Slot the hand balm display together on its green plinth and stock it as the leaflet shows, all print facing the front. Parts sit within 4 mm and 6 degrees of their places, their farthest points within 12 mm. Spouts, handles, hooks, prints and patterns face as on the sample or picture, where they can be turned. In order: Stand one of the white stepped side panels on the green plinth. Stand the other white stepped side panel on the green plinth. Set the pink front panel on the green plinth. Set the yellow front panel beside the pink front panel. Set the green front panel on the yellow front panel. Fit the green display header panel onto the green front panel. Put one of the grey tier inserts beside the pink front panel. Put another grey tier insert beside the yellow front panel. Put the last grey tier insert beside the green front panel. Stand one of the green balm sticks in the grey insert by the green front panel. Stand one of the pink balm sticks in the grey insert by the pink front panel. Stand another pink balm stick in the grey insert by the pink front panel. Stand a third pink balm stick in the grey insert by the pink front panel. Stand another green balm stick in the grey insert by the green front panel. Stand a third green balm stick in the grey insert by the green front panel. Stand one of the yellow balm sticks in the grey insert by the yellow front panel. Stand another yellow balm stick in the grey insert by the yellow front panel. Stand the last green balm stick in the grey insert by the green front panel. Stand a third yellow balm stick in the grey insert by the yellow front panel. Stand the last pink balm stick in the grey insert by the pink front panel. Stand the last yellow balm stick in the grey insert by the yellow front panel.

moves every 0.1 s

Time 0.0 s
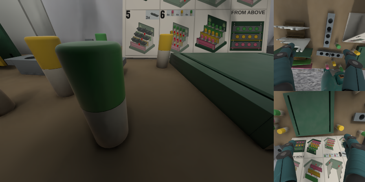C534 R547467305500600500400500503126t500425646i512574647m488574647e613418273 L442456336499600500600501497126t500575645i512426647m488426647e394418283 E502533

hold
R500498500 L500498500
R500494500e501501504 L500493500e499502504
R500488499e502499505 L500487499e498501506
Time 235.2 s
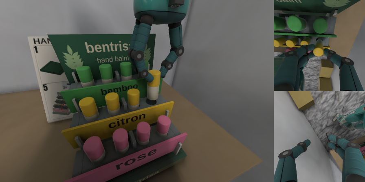C534 R600489187500600500401500515048t500467645i512532646m488532647e583445116 L510521298500600497594501534020t500518645i512481646m488482647e445446334 E544533

hold
L501505502499500502500
L501511503498500504500
L500516502
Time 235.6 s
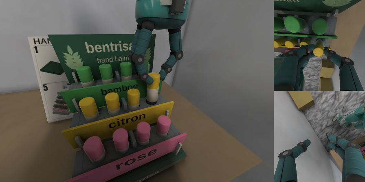C534 R600489187500600500401500515048t500467645i512532646m488532647e583445116 L510523298497600496594504534020t500518645i512481646m488482647e447448334 E544533

L500518501500500501500
L500517499
L501514498
L500508499
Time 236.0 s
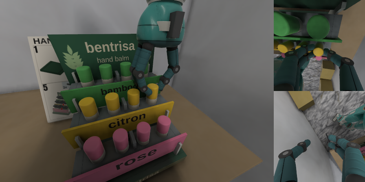C534 R600489187500600500401500515048t500467645i512532646m488532647e583445116 L510530298496600496594505534020t500518645i512481646m488482647e449452335 E544533

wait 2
L500501500
hold
L500500500t500495499i500504499m500505499
Lt500501500i500500501m500501500
L500499500t500501500i500498500m500498500
Lt500502500i500497500m500497500
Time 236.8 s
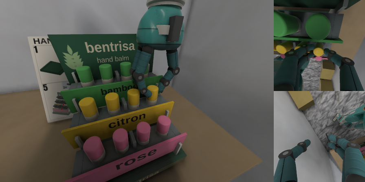C534 R600489187500600500401500515048t500467645i512532646m488532647e583445116 L510531298496600496594505534023t500520645i512480647m488481647e449452335 E544533

L500497500t500503500i500496500m500496500
L500493500t500508500i500492500m500492500
L500487500t500512500i500490500m500489500
L500483500
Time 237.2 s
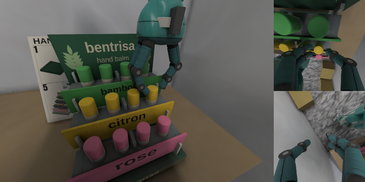C534 R600489187500600500401500515048t500467645i512532646m488532647e583445116 L510527298497600496594505534038t500528646i512472647m488473647e448450335 E544533

L500477500
L499468500
L494463503
L484462508e476480493
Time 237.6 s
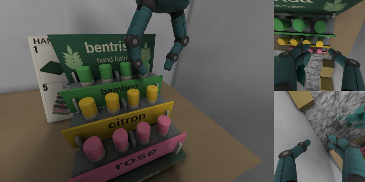C534 R600489187500600500401500515048t500467645i512532646m488532647e583445116 L509514299497600496594504534048t500533645i512468647m488468647e444444333 E544533

L473460514e462481491
L463457519e450486488
L456465522e444493485
L452481524e443499482
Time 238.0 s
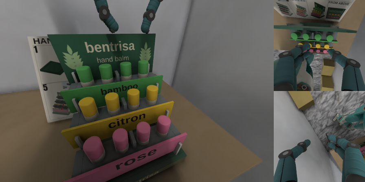C534 R600489187500600500401500515048t500467645i512532646m488532647e583445116 L494497306497600496594504534048t500533645i512468647m488468647e423438328 E544533

L458498522e453504483
L469512518
L482520511
L492525505
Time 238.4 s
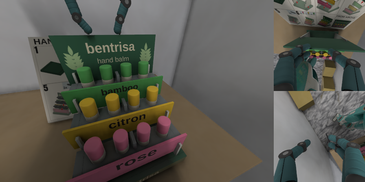C534 R600490187500600500401500515048t500467645i512532646m488532647e583445116 L481499313497600495594504534048t500533645i512468647m488468647e407441322 E544533

L496525501
L499499501499500501500t500502503
L499501503499500501500t500503504
Lt500501502
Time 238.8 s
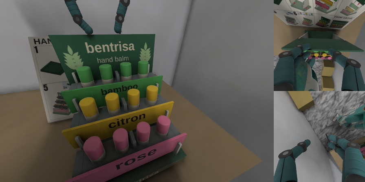C534 R600490187500600500401500515048t500467645i512532646m488532647e583445116 L481499315502600497594499533048t500533645i512468647m488468647e404441320 E544533

hold
L500503499
L500502500t500501500
L500501501
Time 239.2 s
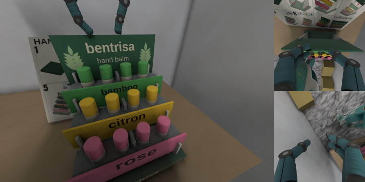C534 R600490187500600500401500515048t500467645i512532646m488532647e583445116 L480500315502600497594499534049t500534646i512468647m488468647e404441320 E544533

hold
L501500499
hold
L502499498
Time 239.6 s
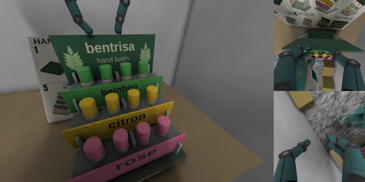C534 R600490187500600500401500515048t500467645i512532646m488532647e583445116 L480499315501600497594500534049t500534646i512468647m488468647e405441321 E544533

L501495496
R500500500 L499485496
L494476497
L485472496t500499500
